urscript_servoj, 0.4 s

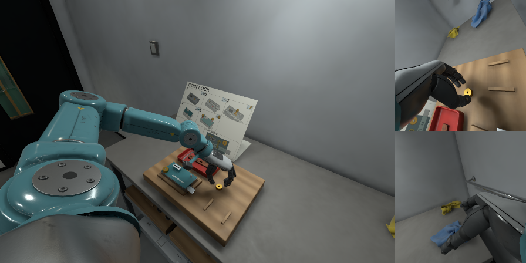R joints -3 26 29 140 61 -70 51, 425 -269 226, 36 77 -53, 92 -38 6, 96, tips 15 -12 123, 21 106 124, 4 106 125. L joints 73 86 -88 114 -93 34 167, 427 362 80, 0 0 -100, -80 61 0, 31, tips 16 -23 124, 24 -69 125, 6 -70 125. Torso joints 295. Base. Head 55 34. Camera 124 73 570, 48 68 -55, 82 -58 0
servoj([-0.0496, 0.4502, 0.5066, 2.4451, 1.0640, -1.2241, 0.8963]) # right
rq_move(0) # right
set_thumb([0.015, -0.012, 0.123]) # right
set_index([0.021, 0.106, 0.124]) # right
set_middle([0.004, 0.106, 0.125]) # right
servoj([1.2821, 1.5072, -1.5408, 1.9871, -1.6168, 0.5875, 2.9091]) # left
rq_move(172) # left
set_thumb([0.016, -0.023, 0.124]) # left
set_index([0.024, -0.069, 0.125]) # left
set_middle([0.006, -0.070, 0.125]) # left
set_torso([0.295])
set_base([0.000, 0.000, 0.0000])
set_head([0.9533, 0.5881])

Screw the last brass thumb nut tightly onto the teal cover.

servoj([1.2700, 1.4983, -1.5483, 1.9711, -1.6154, 0.5682, 2.8937]) # left
set_thumb([0.015, -0.023, 0.124]) # left
set_index([0.024, -0.070, 0.125]) # left
set_head([0.9516, 0.5882])
